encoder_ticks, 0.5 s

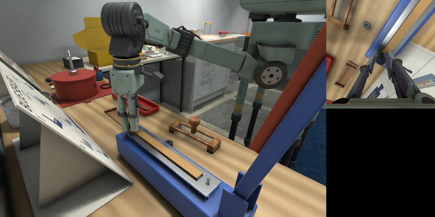R joints 54 105 -80 82 -76 102 -96, 775 -109 910, 0 0 -100, 80 60 0, 31. Torso joints 553. Base. Camera 979 268 1161, -57 -69 -46, -77 64 0
2662,3248,1139,2981,1184,3208,953,31,553,0,0,2048

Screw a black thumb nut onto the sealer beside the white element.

2655,3215,1175,2978,1149,3238,326,31,553,0,0,2048
